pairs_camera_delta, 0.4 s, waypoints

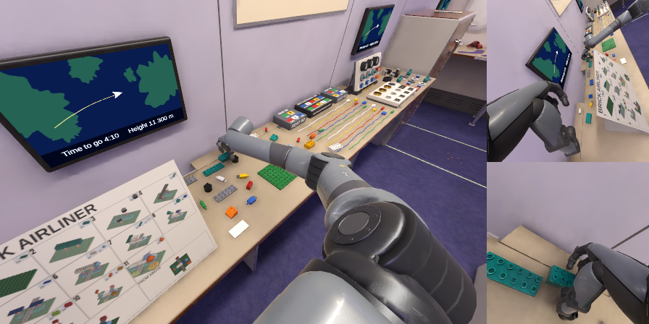R -76 -33 909, 0 74 67, -52 -57 63, 21, tips 18 20 108, 26 71 109, 6 44 75, -13 40 67. L -530 90 174, -1 74 67, -25 65 -72, 25, tips 18 -18 107, 27 -75 109, 6 -44 75, -13 -40 67. Base. Head -40 42. Camera 1383, 0 -74 -67

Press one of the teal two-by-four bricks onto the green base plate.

R: position x=+0 y=+3 z=+1 rotation rx=+0.0 ry=-0.1 rz=+0.0 grip=-8 thumb thumb_x=+0 thumb_y=+5 thumb_z=+0 index index_x=+0 index_y=-9 index_z=+0 middle middle_x=+0 middle_y=+0 middle_z=+1 ring ring_x=+0 ring_y=+1 ring_z=+0 | L: position x=+0 y=+0 z=+0 grip=+1 thumb thumb_x=+0 thumb_y=+0 thumb_z=+0 index index_x=+0 index_y=+0 index_z=-1 middle middle_x=+0 middle_y=+1 middle_z=+0 ring ring_x=+0 ring_y=+1 ring_z=+0 | base forward=+0 left=+0 turn_left=+0.0 | head pan=+0.1 tilt=+0.0
